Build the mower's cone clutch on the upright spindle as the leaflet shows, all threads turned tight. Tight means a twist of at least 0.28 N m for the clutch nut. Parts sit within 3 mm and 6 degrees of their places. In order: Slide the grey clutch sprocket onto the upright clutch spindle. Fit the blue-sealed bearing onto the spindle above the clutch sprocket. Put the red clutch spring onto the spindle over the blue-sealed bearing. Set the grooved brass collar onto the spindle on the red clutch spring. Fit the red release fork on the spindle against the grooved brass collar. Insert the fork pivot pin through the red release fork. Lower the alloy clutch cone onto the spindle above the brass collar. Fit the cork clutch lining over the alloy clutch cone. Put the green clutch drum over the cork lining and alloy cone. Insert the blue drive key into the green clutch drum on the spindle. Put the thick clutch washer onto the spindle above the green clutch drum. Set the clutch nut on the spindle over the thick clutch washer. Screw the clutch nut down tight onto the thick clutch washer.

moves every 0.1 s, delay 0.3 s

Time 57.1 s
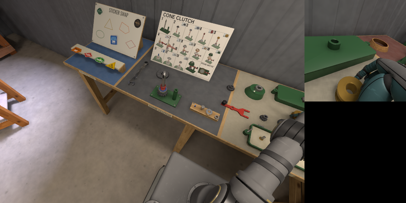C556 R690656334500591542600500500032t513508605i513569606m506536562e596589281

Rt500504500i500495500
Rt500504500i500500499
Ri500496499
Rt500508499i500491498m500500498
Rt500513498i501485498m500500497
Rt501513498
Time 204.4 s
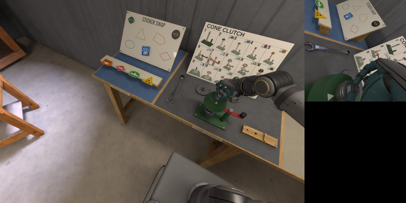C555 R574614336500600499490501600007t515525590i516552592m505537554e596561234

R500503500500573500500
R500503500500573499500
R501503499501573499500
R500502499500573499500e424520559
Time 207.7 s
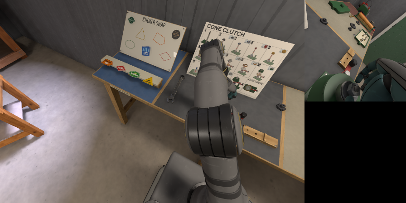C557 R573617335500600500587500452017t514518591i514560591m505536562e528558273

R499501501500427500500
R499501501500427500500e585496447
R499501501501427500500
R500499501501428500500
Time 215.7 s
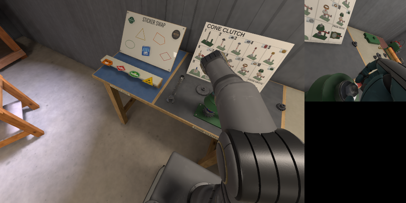C557 R573617335500600500600500509017t514518591i514560592m505536562e535548258

R500498501501428500500
R500498500501428500500
R501499501501428500500
R501501501501428500500
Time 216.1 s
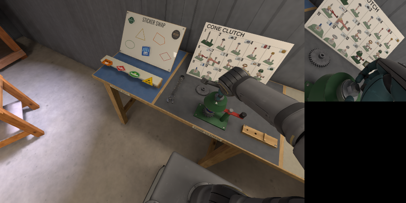C557 R573618335500600499569501572017t514518591i514560592m505536562e561545240

R501502501500428500500
R501503501500428500500
R500503500500427500500
R500502500500427501500e525561555
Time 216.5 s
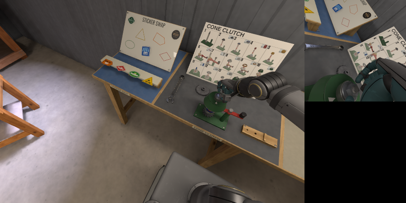C555 R574614336500600500487500599017t514518591i514560592m505536562e592557234

R500502500500427501500
R500501500500431501500
R499501499500437500500
R499499499501452500500
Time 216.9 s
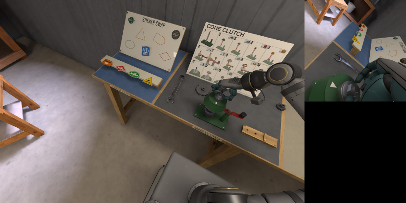C555 R574614336500600500419500559017t514518591i514560592m505536562e609580245

R500499499500471500500e490506527
R501499499500486500500
R501499500
hold
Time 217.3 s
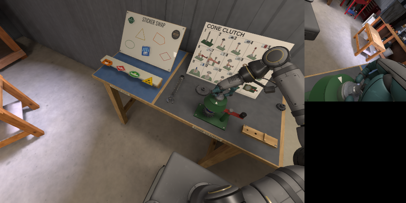C557 R572618335499600500400499495017t514518591i514560592m505536562e607591263

hold
Rt500503500i500497500
Rt500505500i500495500
hold
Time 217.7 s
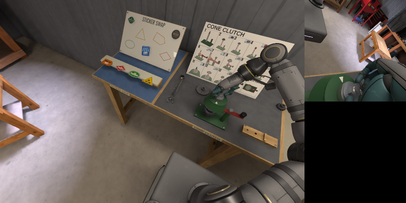C555 R574614336500600500401499489017t514518591i514560592m505536562e606589267

Ri500495500
Rt500502500i500495500
Ri501495500
Rt501502500i501495500
Rt500500499i500498499
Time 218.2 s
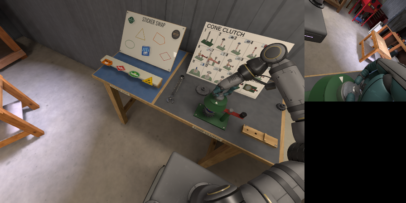C555 R574614336500600500401500490010t514523591i514555592m505536562e606589267

Rt500503498i500496497m500500498
Rt500506497i501494496m500500497
R501500500500503500500
R501499500500516500500t501507498i502492497m500500497
R501499500500532500500m500500497
R501499500500550500500e514489453
R501500500500562500500t501507497m500500497
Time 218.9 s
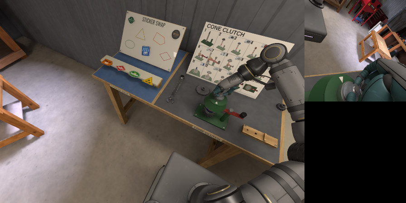C557 R572617335500600500401500488007t514524590i515552591m506536560e606592267

R501500500501569500500
R501500499501571501500e490457438
R501500499501572501500m500500498
R501500499501572501500
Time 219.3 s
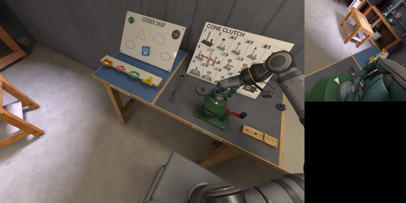C557 R572617335501600499406501534007t514525590i516552592m506536557e609589254

R501499499501572501500
R500500499501572501500e412421487
R500501499501572501500i500491495m500501499
R500502499501572500500
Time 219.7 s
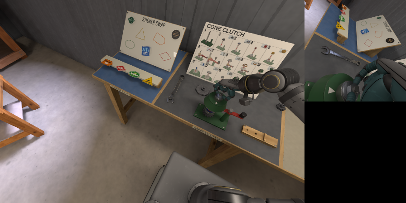C555 R574614336501600499461501592007t514525590i516552593m506536554e603569237

R500503499501573500500
R501503499501573499500
R501503499501573499500
R501502498500573499500
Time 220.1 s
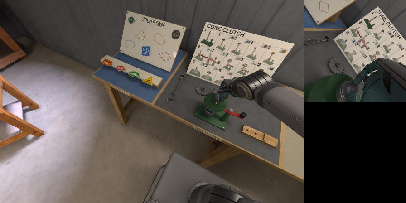C557 R572617335500600499537501593006t514526590i515553593m506537553e574548235

R501502498500573499500e418520560
R500502499500573499500
R500502499500573499500e454539566
R499503499500572500500
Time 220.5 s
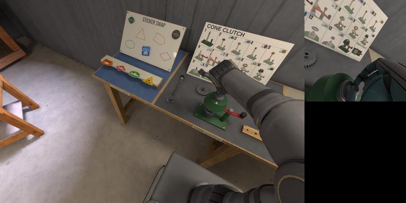C557 R573617335500600500593500537007t515525590i515552592m506537553e546544249

R499503499500566500500
R500503499500557500500e502534548
R500503499499538500500
R500503499499521500500
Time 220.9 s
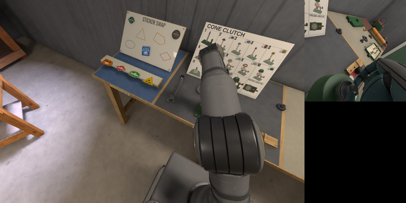C557 R573617335500600500590500457007t515525590i515552592m506537553e528555269

hold
hold
hold
hold
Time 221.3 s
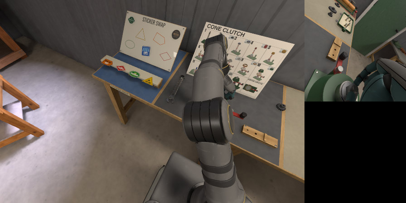C557 R573617335501600500559500419007t515525590i515552592m506537553e529563281

Rt500503499i501495497
Rt500500501i500499500
Rt500499500i500501500
Rt500498500i500502500
Rt500497500i500503500
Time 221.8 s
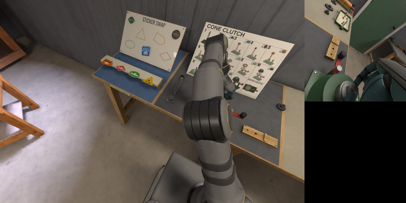C557 R573617335501600500556500417007t515524590i515552592m506537553e529564282

Rt499497500i499503500
Rt499493501i499507500m500499503
Rt499496500m500499506
Rt499498500m500499507
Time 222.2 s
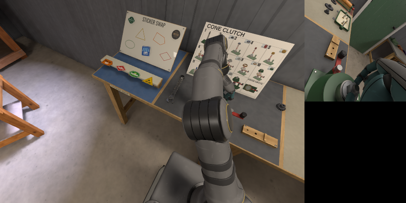C557 R572617335501600500556499417011t515522590i515554592m506537553e529564282

hold
R501499500500492501500m500501504
R501499500500478501500t500501500
R501499500500461500500e494477469
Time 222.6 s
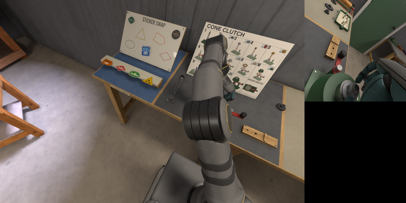C557 R572617335501600500556499417018t514517591i514560592m506536559e529564282

R502500500500447500500
R501500500500439500500
R501500500500435500500e524462441
R501500500500433500500
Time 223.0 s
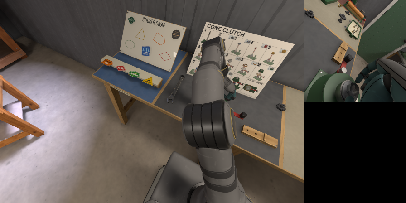C557 R573617335500600500576500435018t514518591i514561592m506537562e527561277

R500500501500432500500
R500501501500432500500
R499502501500432500500e585491448
R499502501500432501500
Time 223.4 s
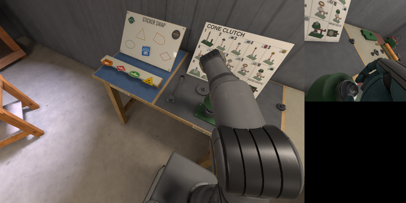C557 R573617335500600500600500493018t514518591i514561592m506537562e533549260

R499500501501433500500
R500498501501433500500
R501498501501433500500
R501499501501433500500
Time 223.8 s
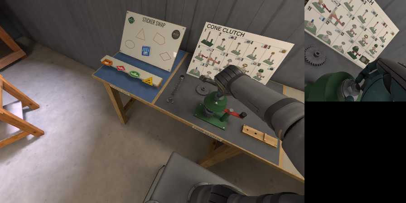C557 R572618335500600499570501571018t514518591i514561592m506537562e558544243

R502501501501433500500
R501502501501436500500
R501503500500442501500
R500502500500455501500
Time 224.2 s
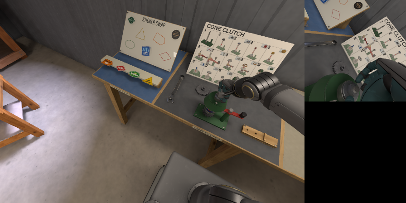C555 R574614336500600500504500600018t514518591i514561592m506537562e586552234

R500501500500472500500
hold
hold
R500500500
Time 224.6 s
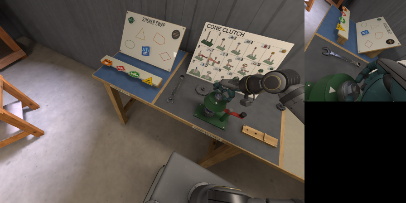C555 R574614336500600500446500584018t514518591i514561592m506537562e606573238

hold
Rt500502500i500497500
Rt501505500i501494500
hold
Ri501494500
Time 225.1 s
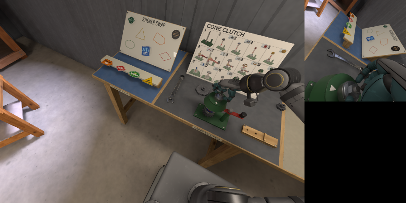C555 R574615336500600500440500580018t514518591i514561592m506537562e607576240

Rt500502500i501494500
Ri501494500
Rt500502500i500500499
Rt500499500i500498499
